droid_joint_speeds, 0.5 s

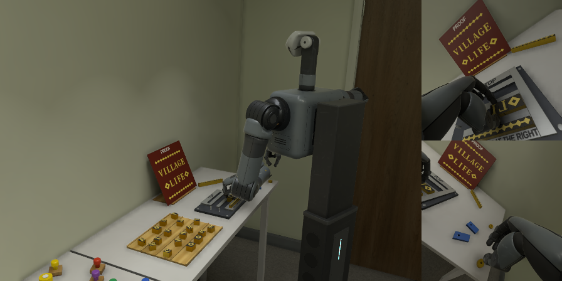R joints 16 91 -63 120 18 -18 60, 458 -313 926, 2 0 -100, 92 40 2, 16, tips 17 31 124, 25 63 125, 6 63 125, -13 41 67. L joints 4 13 -61 95 -28 -92 100, 417 43 839, 3 1 -100, -79 -61 -3, 10, tips 17 -28 123, 25 -64 124, 6 -45 63, -13 -42 57. Torso joints 789. Base. Camera -853 1256 1613, 73 -62 -27, -64 -77 2

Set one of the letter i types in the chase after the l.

[0.00, 0.00, 0.00, 0.00, -0.01, 0.00, 0.00, 0.84, 0.000, 0.000, 0.000, 0.000, 0.000, 0.000, 0.000, 0.000, 0.000, 0.000, 0.000, 0.000, -0.01, 0.01, 0.01, 0.06, 0.00, -0.04, -0.03, 0.85, -0.005, 0.026, 0.004, 0.002, -0.022, 0.005, 0.000, 0.000, 0.000, 0.000, 0.000, 0.000, 0.000, 0.000, 0.000, 0.000]
